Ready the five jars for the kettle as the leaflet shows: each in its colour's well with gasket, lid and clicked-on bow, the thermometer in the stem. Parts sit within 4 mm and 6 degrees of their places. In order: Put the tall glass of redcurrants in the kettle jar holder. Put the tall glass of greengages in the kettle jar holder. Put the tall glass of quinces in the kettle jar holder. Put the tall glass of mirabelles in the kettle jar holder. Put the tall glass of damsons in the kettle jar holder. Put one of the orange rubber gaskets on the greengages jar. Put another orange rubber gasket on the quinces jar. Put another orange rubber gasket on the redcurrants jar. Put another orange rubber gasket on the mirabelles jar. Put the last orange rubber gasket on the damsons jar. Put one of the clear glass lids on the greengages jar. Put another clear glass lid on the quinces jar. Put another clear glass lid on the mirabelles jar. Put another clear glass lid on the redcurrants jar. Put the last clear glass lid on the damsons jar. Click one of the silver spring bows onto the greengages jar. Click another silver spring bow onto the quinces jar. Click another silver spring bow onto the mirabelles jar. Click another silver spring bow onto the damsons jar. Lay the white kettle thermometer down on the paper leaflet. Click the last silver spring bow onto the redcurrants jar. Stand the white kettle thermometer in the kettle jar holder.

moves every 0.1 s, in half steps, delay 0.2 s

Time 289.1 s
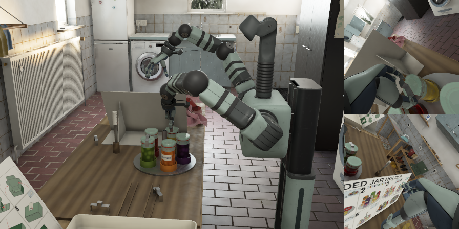C518 R482592694500600500406500467081t513490603i518589604m503590605r489590602e566563698 L498638635496600497494497400040t513495605i513424606m505462553r491464547e521568549

L503514497
L503516497
L502518496
L502524496
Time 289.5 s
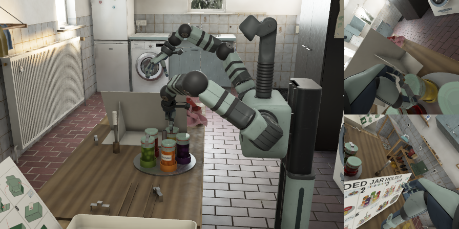C518 R482592694500600500406500467081t513490603i518589604m503590605r489590602e566563698 L499640635496600497494497400040t513495605i513424606m505462553r491464547e520569549

L502528496
L501526498
L502520496
L504522495
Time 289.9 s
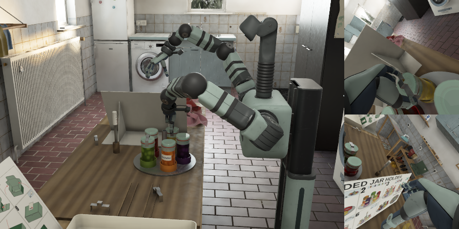C518 R482592694500600500406500467081t513490603i518589604m503590605r489590602e566563698 L499643636496600498494497400040t513496604i513424605m505462553r491464547e519571549

L502522494
L502522496
hold
L502520494
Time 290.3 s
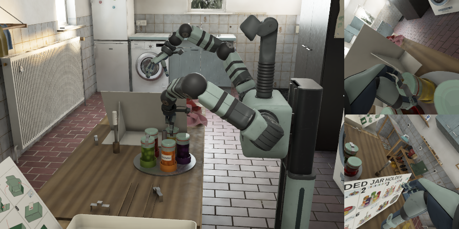C518 R482592694500600500406500467081t513490603i518589604m503590605r489590602e566563698 L499644636496600498494498400040t513496604i512424605m505462553r491464547e519571550

hold
L502518494
L502512494
L502504494
L502496494
L502488494
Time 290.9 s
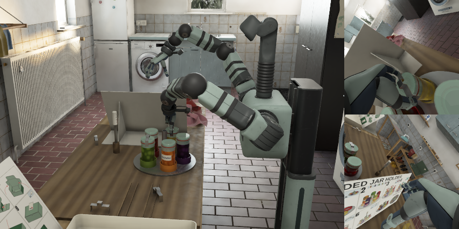C518 R482592694500600500406500467081t513490603i518589604m503590605r489590602e566563698 L499644636496600497494497400040t513496604i512424605m505462553r491464547e519571550

L502486496
L503484497
hold
hold
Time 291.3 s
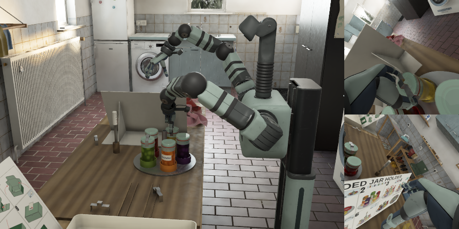C518 R482592694500600500406500467081t513490603i518589604m503590605r489590602e566563698 L499642635497600497494497400040t513496604i513424605m505462553r491464547e520570549

hold
L501496498
hold
hold
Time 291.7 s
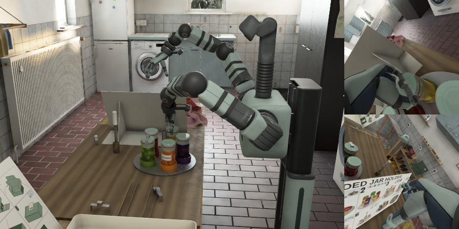C518 R482592694500600500406500467081t513490603i518589604m503590605r489590602e566563698 L499642635497600497494497400040t513496604i513424605m505462553r491464547e520570549

L503500499
L502504501
L502506501
L502506501
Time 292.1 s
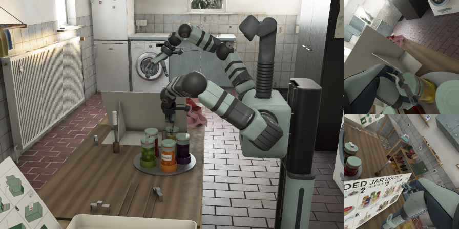C518 R482592694500600500406500467081t513490603i518589604m503590605r489590602e566563698 L499643635497600497494497400040t513496604i513424605m505462553r491464547e520570549

L503500499
hold
hold
hold
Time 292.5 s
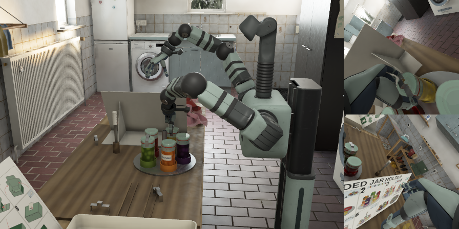C518 R482592694500600500406500467081t513490603i518589604m503590605r489590602e566563698 L499644636496600497494497400040t513496604i513425605m505462553r491464547e520570550

hold
Lt501468495i502530496
L503502497t501484499i501515500
Lt501500500i501500500
Lt500501500i500499500
hold
Lt501500500i500499500
Lt501500500
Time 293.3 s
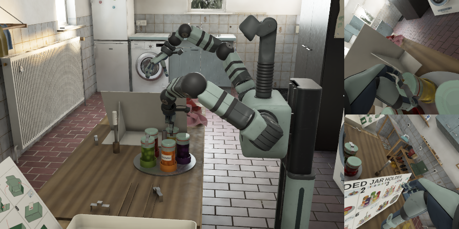C518 R482592694500600500406500467081t513490603i518589604m503590605r489590602e566563698 L499644636496600497494497400044t513499604i513423605m505462553r491464547e520571550

L501498498t501505500i501495500m500500501r500500501
Lt500509500i500492500m500501504r500501504
Lm500500505
Lt500504500m500500505r500501504
Lt500499500i500501500m500500505r501501504
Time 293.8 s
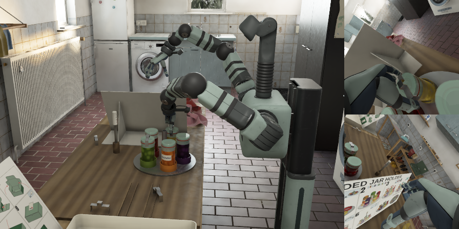C518 R482592694500600500406500467081t513490603i518589604m503590605r489590602e566563698 L499644636497600497494497400054t513506604i513416605m505463556r491465549e519571550

Li500501500r501501504
L503492497m500500503r500501504
L503480497r500500502
L502460494m500500501e505492493
